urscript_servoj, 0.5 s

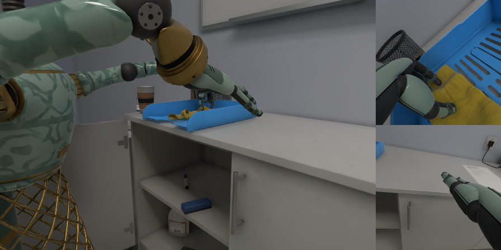R joints 112 61 85 74 123 65 -170, 476 -228 432, -8 54 -84, 98 20 3, 24, tips 47 87 63, 23 120 81, 4 127 88. L joints 110 47 71 51 -96 -62 46, 549 382 363, 9 -12 -99, -80 -60 0, 24, tips 13 -14 105, 13 -65 105, 6 -37 62. Torso joints 423. Camera 431 -611 508, 4 98 -22, 100 -4 -1
servoj([1.9508, 1.0701, 1.4918, 1.2905, 2.1540, 1.1331, -2.9635]) # right
rq_move(180) # right
set_thumb([0.047, 0.087, 0.063]) # right
set_index([0.023, 0.120, 0.081]) # right
set_middle([0.004, 0.127, 0.088]) # right
servoj([1.9175, 0.8238, 1.2419, 0.8901, -1.6805, -1.0851, 0.8069]) # left
rq_move(180) # left
set_thumb([0.013, -0.014, 0.105]) # left
set_index([0.013, -0.065, 0.105]) # left
set_middle([0.006, -0.037, 0.062]) # left
set_torso([0.423])

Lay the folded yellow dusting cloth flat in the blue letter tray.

servoj([1.9509, 1.0708, 1.4918, 1.2913, 2.1541, 1.1330, -2.9635]) # right
rq_move(178) # right
set_middle([0.004, 0.130, 0.085]) # right
servoj([2.1507, 0.9116, 1.1627, 1.3064, -1.7696, -1.3233, 1.0591]) # left
rq_move(176) # left
set_thumb([0.013, -0.013, 0.104]) # left
set_index([0.013, -0.066, 0.105]) # left
set_middle([0.006, -0.037, 0.063]) # left
